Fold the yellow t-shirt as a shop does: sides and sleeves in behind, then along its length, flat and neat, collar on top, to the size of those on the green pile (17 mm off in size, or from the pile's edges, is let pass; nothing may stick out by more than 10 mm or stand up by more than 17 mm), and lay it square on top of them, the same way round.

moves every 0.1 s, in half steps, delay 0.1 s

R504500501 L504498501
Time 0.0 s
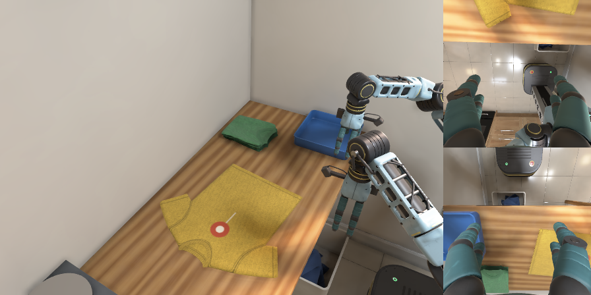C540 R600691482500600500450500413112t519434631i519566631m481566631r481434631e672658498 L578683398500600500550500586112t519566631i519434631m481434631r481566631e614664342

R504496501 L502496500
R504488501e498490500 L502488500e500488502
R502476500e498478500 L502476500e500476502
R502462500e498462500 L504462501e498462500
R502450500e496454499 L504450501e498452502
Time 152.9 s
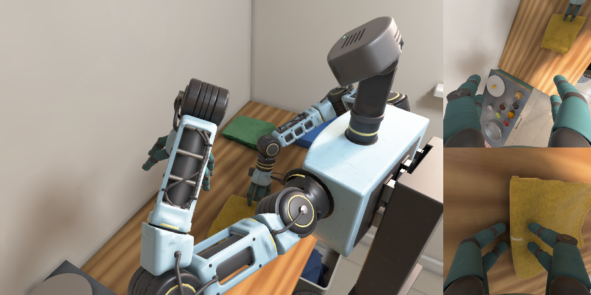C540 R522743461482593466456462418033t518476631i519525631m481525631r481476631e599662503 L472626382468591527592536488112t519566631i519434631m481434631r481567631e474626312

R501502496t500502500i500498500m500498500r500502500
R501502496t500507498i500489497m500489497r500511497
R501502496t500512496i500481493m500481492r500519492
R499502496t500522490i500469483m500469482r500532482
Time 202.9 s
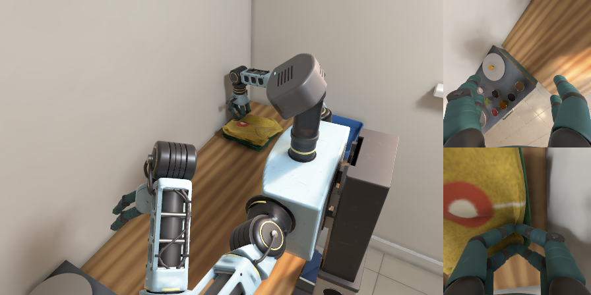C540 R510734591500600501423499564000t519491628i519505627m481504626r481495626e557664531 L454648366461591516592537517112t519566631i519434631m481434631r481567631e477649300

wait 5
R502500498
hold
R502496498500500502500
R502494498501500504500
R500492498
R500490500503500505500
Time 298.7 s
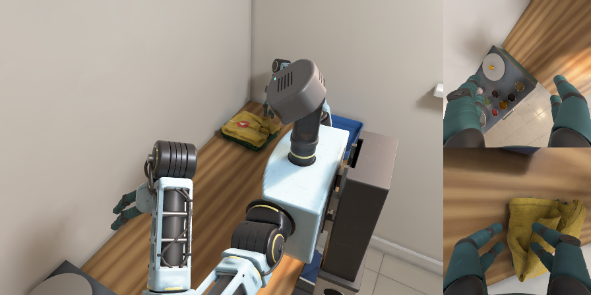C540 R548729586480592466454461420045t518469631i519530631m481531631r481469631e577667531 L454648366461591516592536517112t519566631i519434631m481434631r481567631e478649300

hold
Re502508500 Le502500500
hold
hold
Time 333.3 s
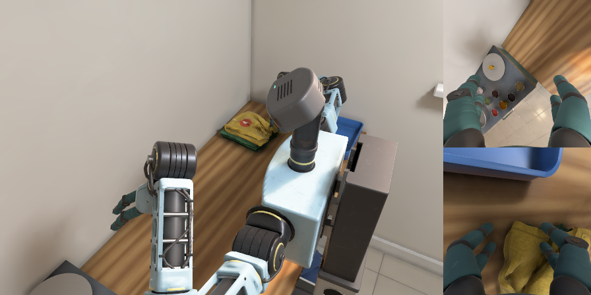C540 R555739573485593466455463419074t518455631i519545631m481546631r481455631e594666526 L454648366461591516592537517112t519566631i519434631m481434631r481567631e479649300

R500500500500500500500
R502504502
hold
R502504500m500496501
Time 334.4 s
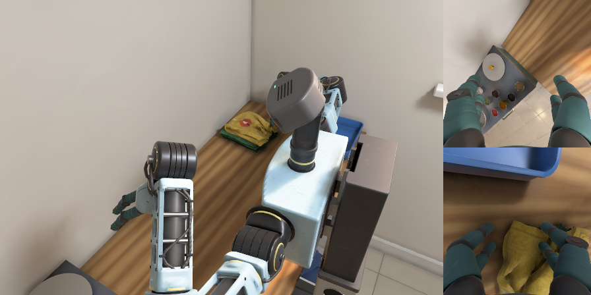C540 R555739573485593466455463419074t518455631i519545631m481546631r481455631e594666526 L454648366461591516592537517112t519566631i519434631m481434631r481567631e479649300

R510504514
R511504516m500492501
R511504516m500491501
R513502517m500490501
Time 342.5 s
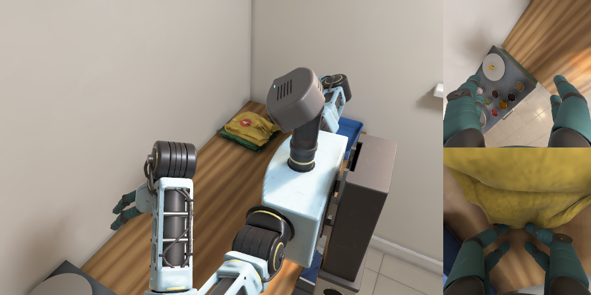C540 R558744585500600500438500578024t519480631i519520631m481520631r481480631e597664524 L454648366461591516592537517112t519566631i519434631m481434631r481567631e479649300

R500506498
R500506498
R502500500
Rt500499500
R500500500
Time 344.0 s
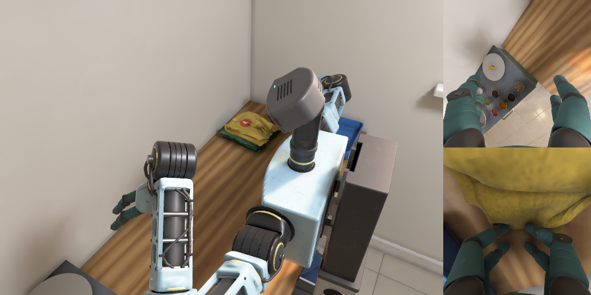C540 R558745585500600500438500578024t519480631i519520631m481520631r481480631e597664524 L454648366461591516592537517112t519566631i519434631m481434631r481567631e479649300

Rt500518492i500473487m500473487r500527487
R500502500t500510496i500484493m500484493r500515493
Rt500503500i500495499m500496499r500504499
R500502498t500500501i500499501m500500501r500500501
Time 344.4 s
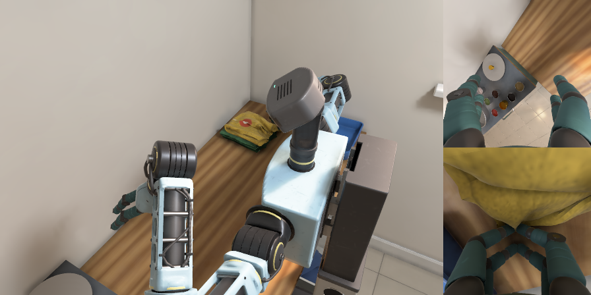C540 R558745585500600500438500578000t519490628i519506626m481506626r481494626e597664524 L454648366461591516592537517112t519566631i519434631m481434631r481567631e479649300

Rt500499502i500502502m500501502r500498502
Ri500502502m500502502r500498502
R500504498t500498502i500503502m500502502r500497502
Rm500502501
R500504498t500497501i500503501m500502501r500498501
Rt500495501i500505501m500505501r500496501
Rt500494502i500507502m500507502r500494502
R502502498t500494502i500507502
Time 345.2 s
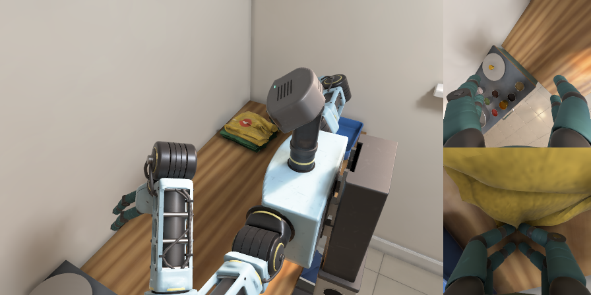C540 R558745585500600500438500578005t519489629i519510629m481510630r481489630e597664524 L454648366461591516592537517112t519566631i519434631m481434631r481567631e479649300

Rt500494502i500507502m500506501r500495501
R502504500t500497502i500503502m500503501r500498501
Rt500501500i500496499m500494498r500506498
Rt500507497i500487495m500485494r500515494
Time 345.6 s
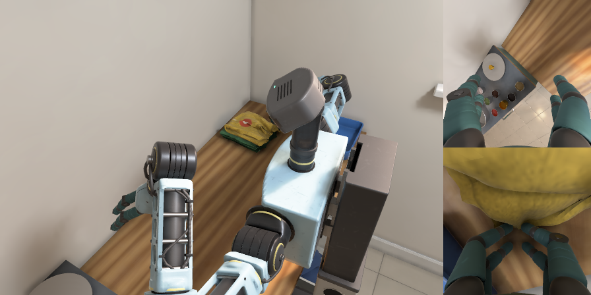C540 R558745585500600500438500578011t519486630i519514631m481515631r481485631e597664524 L454648366461591516592536517112t519566631i519434631m481434631r481567631e479649300

Rt500513494i500479490m500477489r500522489
Ri500481490m500481490r500519490
Rt500516492i500476485m500476485r500523485
Rt500518491i500474483m500474483r500526483
Rt500524485i500466473m500467474r500533474
R500502498i500465472m500467473r500534473
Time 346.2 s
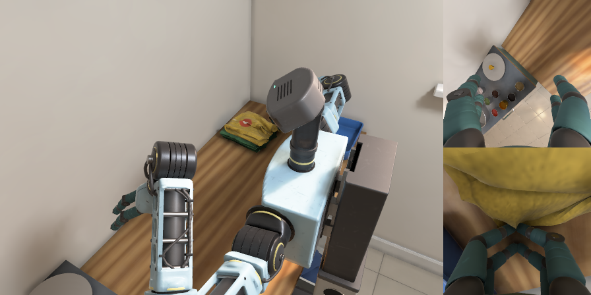C540 R558745585500600500438500578000t518491628i519506628m481505627r481495627e597664524 L454648366461591516592537517112t519566631i519434631m481434631r481567631e479649300

Rt500525484m500466472r500534472
hold
R500504500
hold
hold
R502502500
hold
hold
R500504498
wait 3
R500502500
hold
hold
R504496503
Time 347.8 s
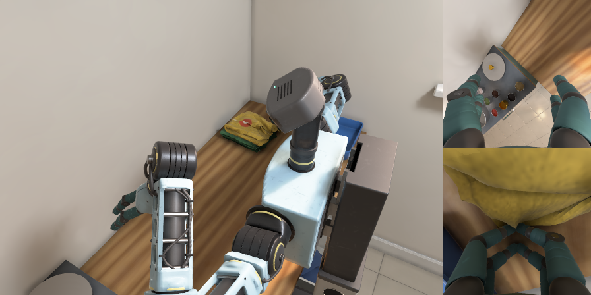C540 R558745585500600500438500578000t518491628i519506628m481505627r481495627e597664524 L454648366461591516592537517112t519566631i519434631m481434631r481567631e479649300

R505494505502498498500
R507488507
R509484508505496497500
R509478508
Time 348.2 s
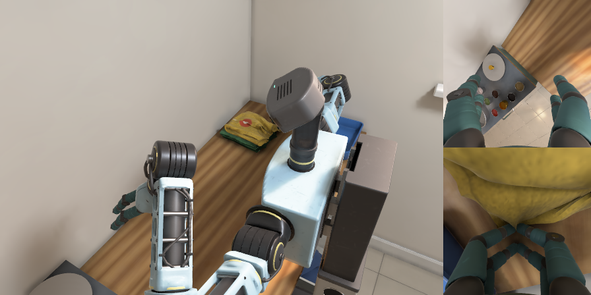C540 R559744586501600501437500578000t518491628i519506628m481505627r481495627e597664524 L454648366461591516592537517112t519566631i519434631m481434631r481567631e479649300

R509476506505496495500
R507474507505494493500
R503472507508494491500
R501470504510492490500
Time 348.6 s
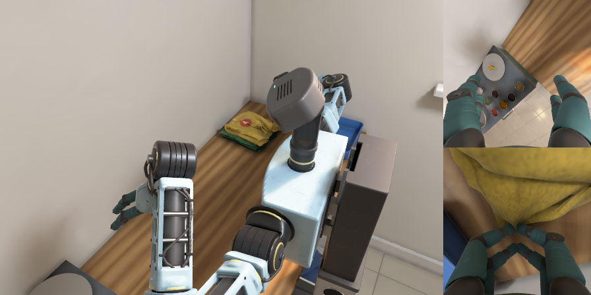C540 R560741587504600504435500576000t518491628i519506628m481505627r481495627e598663524 L454648366461591516592537517112t519566631i519434631m481434631r481567631e479649300

R501466504512492488500
R500466502513492486500
R498466502515492484500
R496464497517492485500
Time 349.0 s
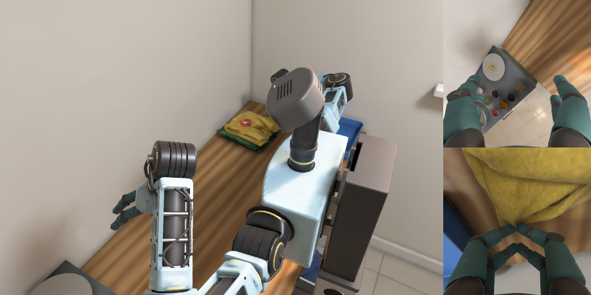C540 R560735588511599511431500573000t518491628i519506628m481505627r481495627e599662523 L454648366461591516592537517112t519566631i519434631m481434631r481567631e479649300

R493464495517490483500
R492464490517490483500
R490468486519490483500
R489470484519492483500
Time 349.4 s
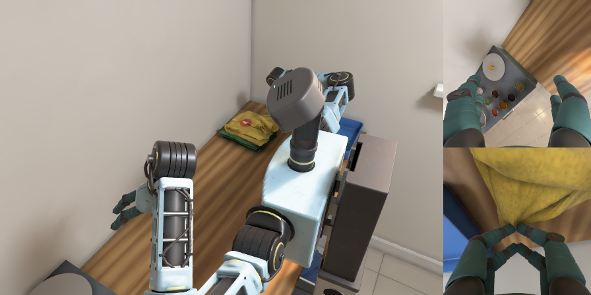C540 R559729588520596521427500569000t518491628i519506628m481505627r481495627e600660523 L454648366461591516592537517112t519566631i519434631m481434631r481567631e479649300

R487474481519492483500
R487476481519492483500
R487480481519490483500
R487484479517492485500
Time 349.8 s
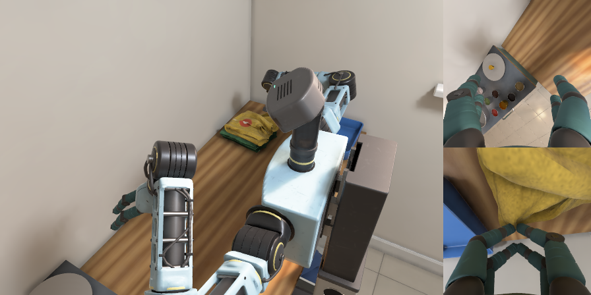C540 R557725586527590533424499565000t518491628i519506628m481505627r481495627e601659522 L454648366461591516592537517112t519566631i519434631m481434631r481567631e479649300

R487486479517492485500
R487488479517492487500
R487490479516492489500
R487492479514494490500
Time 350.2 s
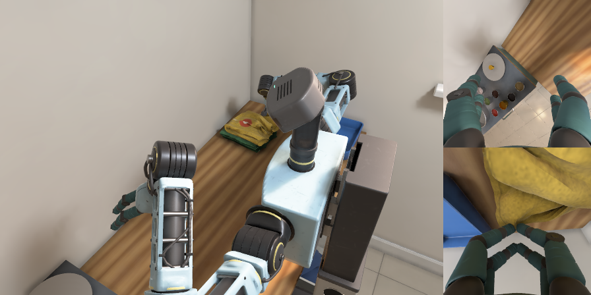C540 R555723583533584544421499561000t518491628i519506628m481505627r481495627e601658522 L454648366461591516592537517112t519566631i519434631m481434631r481567631e479649300

R489492482512496492500
R492494486507498493500
Rt500524485
hold
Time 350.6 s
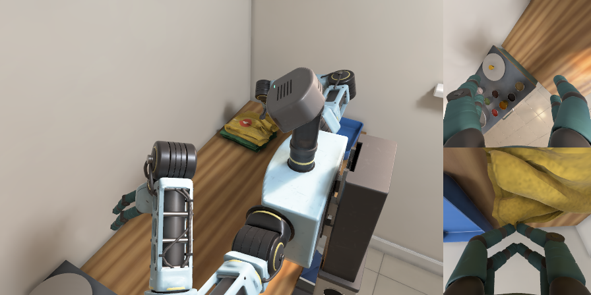C540 R553722580536579550419499559000t518491628i519506628m481505627r481495627e601658522 L454648366461591516592537517112t519566631i519434631m481434631r481567631e479649300

hold
R501498496
R497496491502500498500
R496494487502502498500
R493492482503502496500
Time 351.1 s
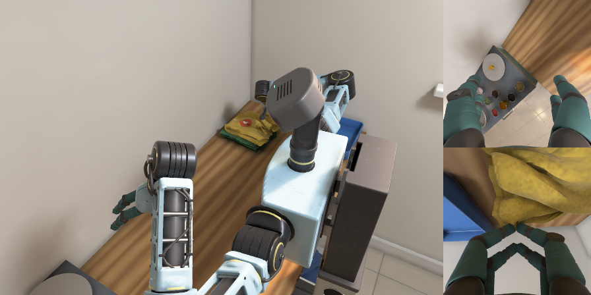C540 R553721580536579550419500559000t518491628i519506628m481505627r481495627e600659522 L454648366461591516592537517112t519566631i519434631m481434631r481567631e479649300

R493492481505504497500
R492492478505504497500
R490494478505504497500
R488496475505504497500
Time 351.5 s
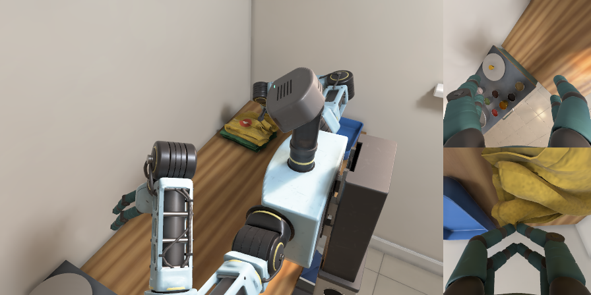C540 R551720577539577551420500560000t518491628i519506628m481505627r481495627e600659523 L454648366461591516592537517112t519566631i519434631m481434631r481567631e479649300

R488500475505504497500
R487502473505504495500
R487504473505504495500
R486506475505506495500
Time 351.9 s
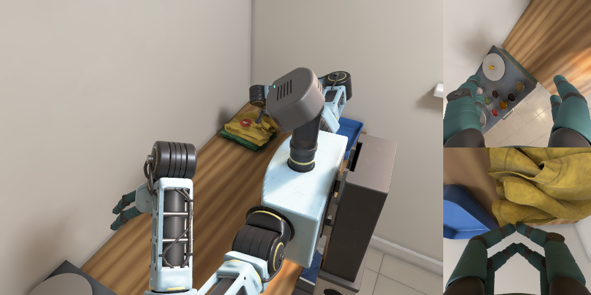C540 R549720573541574553422500562000t518491628i519506628m481505627r481495627e598661524 L454648366461591516592537517112t519566631i519434631m481434631r481567631e479649300

R486508475505506497500
R488508477505506497500
R490510478502506498500
R491512480502506498500
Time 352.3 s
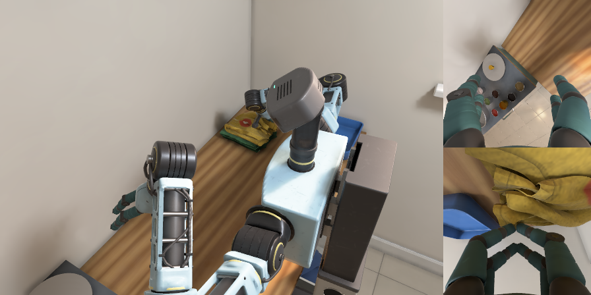C540 R547721569545572553424500564000t518491628i519506628m481505627r481495627e595663526 L454648366461591516592537517112t519566631i519434631m481434631r481567631e479649300

R493514482
R494514487
R496514489
R497512491
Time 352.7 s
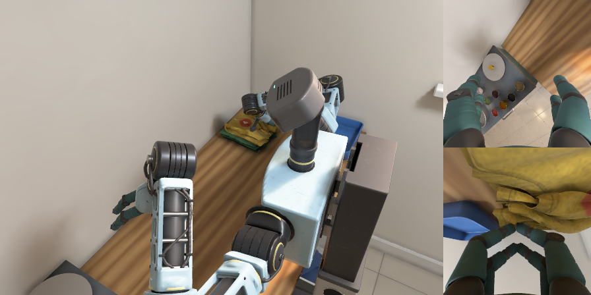C540 R545724566547571553425500566000t518491628i519506628m481505627r481495627e593665527 L454648366461591516592537517112t519566631i519434631m481434631r481567631e479649300

hold
hold
hold
hold
hold
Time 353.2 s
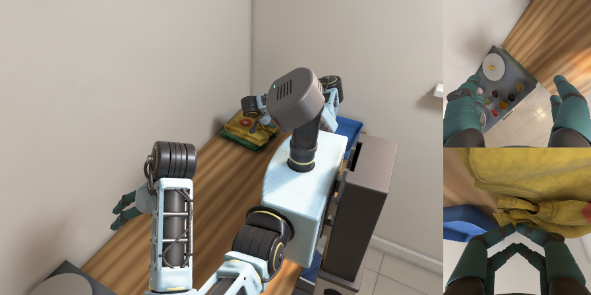C540 R545725565547571553425500566000t518491628i519506628m481505627r481495627e592666527 L454648366461591516592537517112t519566631i519434631m481434631r481567631e479649300

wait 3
R500500498m500467473r500533473
R500502498t500518491i500474482m500475483r500525483
R499502496t500504499i500493496m500494497r500506497
R501502496t500491503i500511503m500512503r500488503
R501502496t500489503i500514503m500514503r500486503
R501500496t500488503i500515503
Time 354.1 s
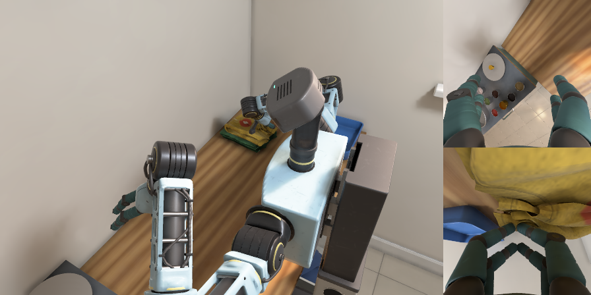C540 R544726565547571553425500566005t518488629i519509629m481509629r481491629e592666527 L454648366461591516592537517112t519566631i519434631m481434631r481567631e479649300

Rt500495501i500508502
Rt500497500i500505501m500505501r500495501
Ri500502500
R500500498i500501500
hold
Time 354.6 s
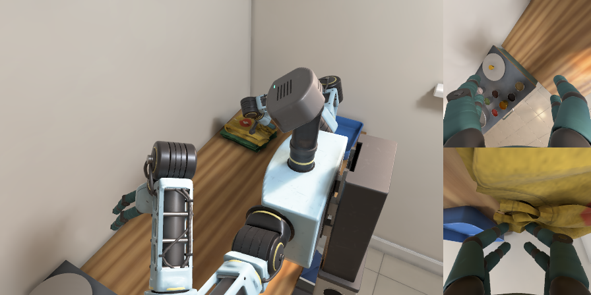C540 R544726565547571553425500566026t518479631i519521631m481520631r481480631e592666527 L454648366461591516592537517112t519566631i519434631m481434631r481567631e479649300

R500498498
R499494496
R499490496
R499486496
R501482496
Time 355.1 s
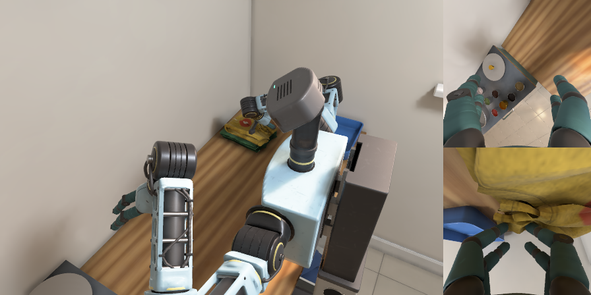C540 R544725564547571553425500566026t518479631i519521631m481521631r481480631e592666527 L454648366461591516592537517112t519566631i519434631m481434631r481567631e479649300

R501480496
R501482496
R501486496
hold
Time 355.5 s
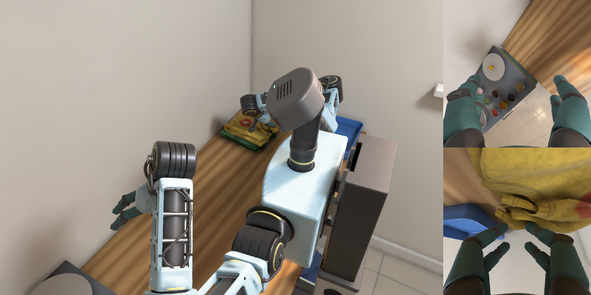C540 R544722564547571553425500566026t518479631i519521631m481521631r481480631e592666527 L454648366461591516592537517112t519566631i519434631m481434631r481567631e479649300

hold
hold
hold
R500494500498500502500
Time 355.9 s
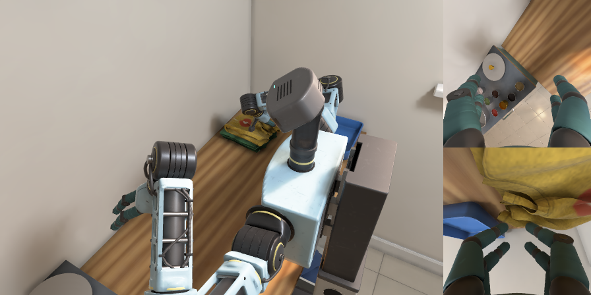C540 R544722563547571553425500566026t518479631i519521631m481521631r481480631e592665527 L454648366461591516592537517112t519566631i519434631m481434631r481567631e479649300

R502488500495500505500
R504482503486498512500
R506482503476496520500
R507482507469496525500
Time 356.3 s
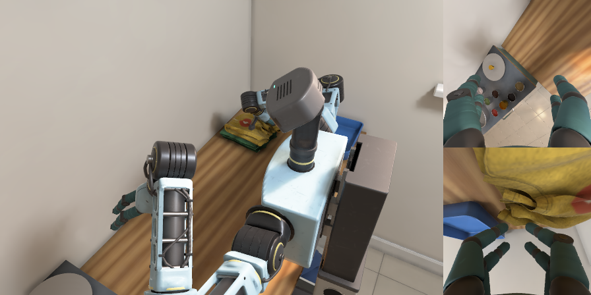C540 R544720564545574551425500566026t518479631i519521631m481521631r481480631e593664526 L454648366461591516592536517112t519566631i519434631m481434631r481567631e479649300

R508482512466496528500
R509482516464494528500
R509482518466494528500
R511484520467494526500e528492483
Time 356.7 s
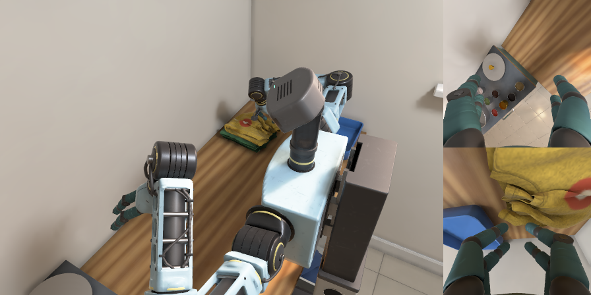C540 R544718565532588536423501564026t518479631i519521631m481521631r481480631e599659523 L454648366461591516592537517112t519566631i519434631m481434631r481567631e479649300

R513486521469496527500
R514488523471496527500
R514490523471496525500
R512492523474496522500
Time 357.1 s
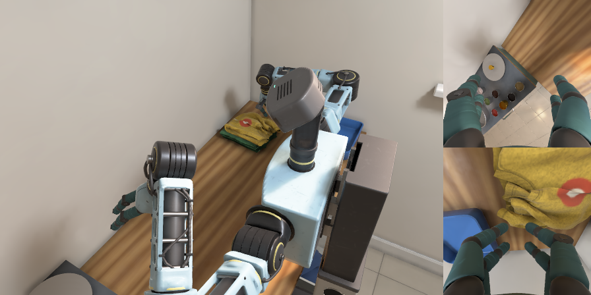C540 R546716569516597519421501562026t518479631i519521631m481521631r481480631e603658520 L454648366461591516592537517112t519566631i519434631m481434631r481567631e479649300

R512494523476496518500
R511496520481496517500
R509498518485498514500
R506498509490498508500
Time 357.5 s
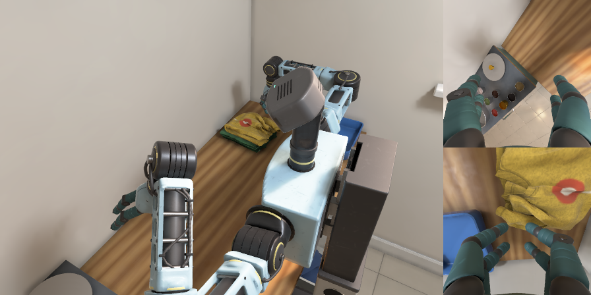C540 R547715572504600504420501560026t518479631i519521631m481521631r481480631e603658520 L454648366461591516592537517112t519566631i519434631m481434631r481567631e479649300

hold
hold
hold
R503500496501500504500
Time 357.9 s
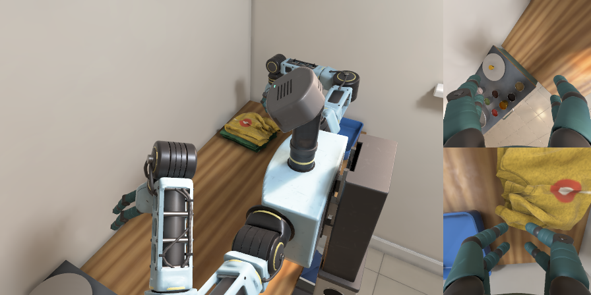C540 R548715574500600500419500559026t518479631i519521631m481521631r481480631e603659520 L454648366461591516592537517112t519566631i519434631m481434631r481567631e479649300

R503500492501500508500
R506500487501498514500
R508500481501498516500
R508502479500496520500
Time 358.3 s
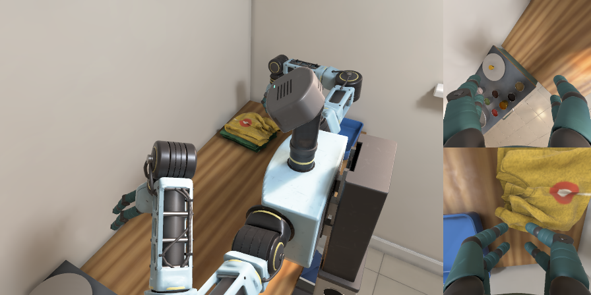C540 R548715572495600500419496558026t518479631i519521631m481521631r481480631e605658519 L454648366461591516592537517112t519566631i519434631m481434631r481567631e479649300

R508502477500496524500
R508504477501496527500
R509504475501496529500
R507506473501494531500
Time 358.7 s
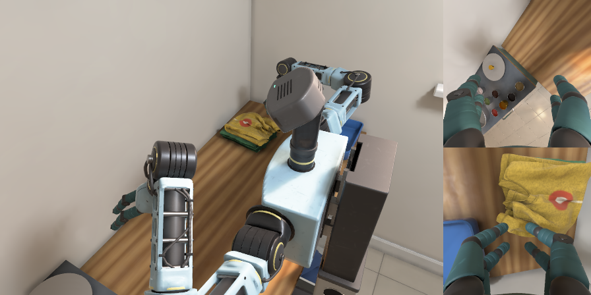C540 R549716569481598501419484556026t518479631i519521631m481521631r481480631e611656514 L454648366461591516592536517112t519566631i519434631m481434631r481567631e479649300

R507506471500494533500
R507508473502496535500
R507508475502500533500
R506506481500502522500
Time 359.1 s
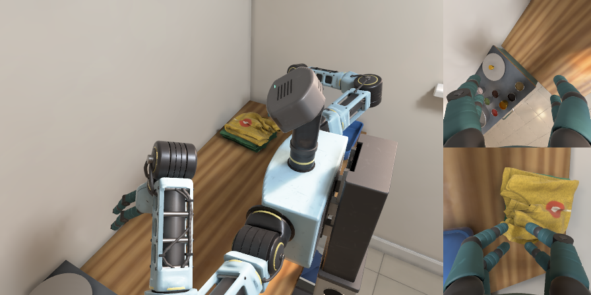C540 R550717565463593501422468554026t518479631i519521631m481521631r481480631e618655507 L454648366461591516592536517112t519566631i519434631m481434631r481567631e479649300

R502502488500500512500
hold
hold
hold
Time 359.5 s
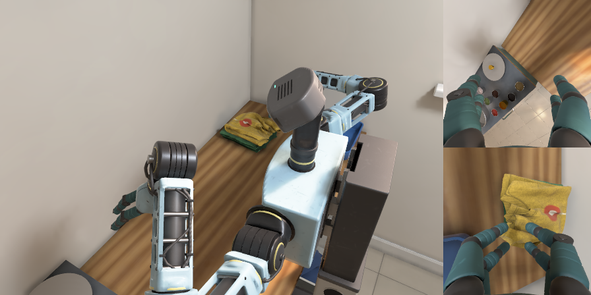C540 R550718563456590501425462554026t518479631i519521631m481521631r481480631e621656503 L454648366461591516592537517112t519566631i519434631m481434631r481567631e479649300

hold
R504504491500504512500
R503508482498508522500
R504512476499510530500
R505512474498508532500
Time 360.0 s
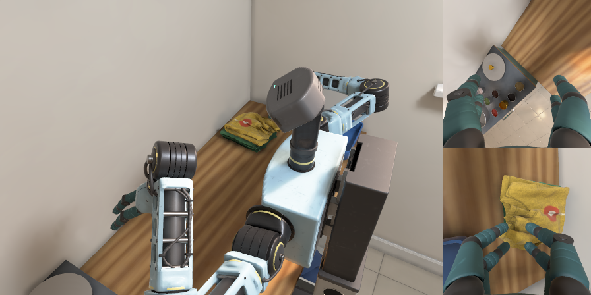C540 R550718562451587502428459556026t518479631i519521631m481521631r481480631e622657501 L454648366461591516592537517112t519566631i519434631m481434631r481567631e479649300

R504512476499508530500
R504512478499508528500
R502512480499508526500
R501512482500506522500
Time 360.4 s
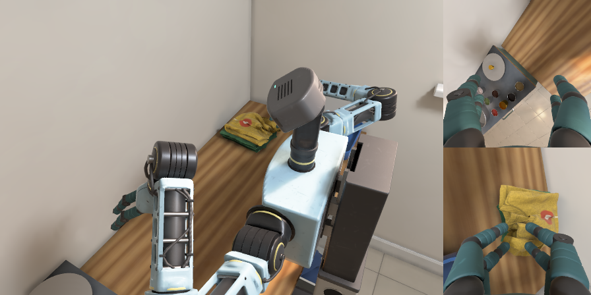C540 R550720558437577504439447559026t518479631i519521631m481521631r481480631e627662494 L454648366461591516592537517112t519566631i519434631m481434631r481567631e479649300

R501510486499504518500
R502508488499504514500
R501504492500502510500
hold
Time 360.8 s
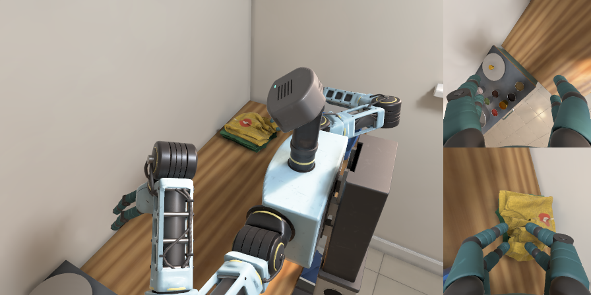C540 R550722555428569506448441561026t518479631i519521631m481521631r481480631e629666489 L454648366461591516592537517112t519566631i519434631m481434631r481567631e479649300

R500500498500500502500
hold
hold
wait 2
R500500502
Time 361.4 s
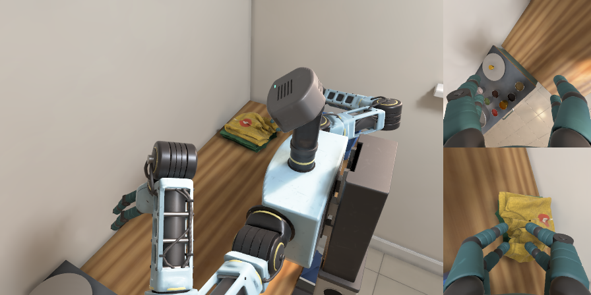C540 R550722555426567506450439562026t518479631i519521631m481521631r481480631e630667488 L454648366461591516592537517112t519566631i519434631m481434631r481567631e479649300

hold
hold
hold
R496500499502502500500
R494502499504502503500
